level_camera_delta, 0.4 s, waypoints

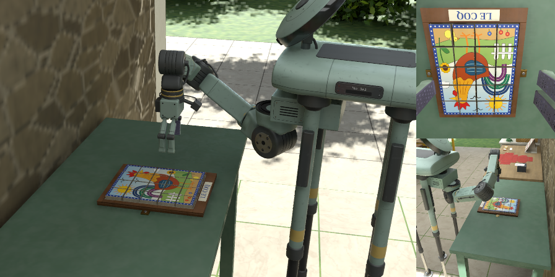R -90 655 1422, 0 100 0, -18 0 -98, 120. Base. Camera 1676, 1 41 91, 100 -2 0

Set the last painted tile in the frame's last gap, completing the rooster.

done
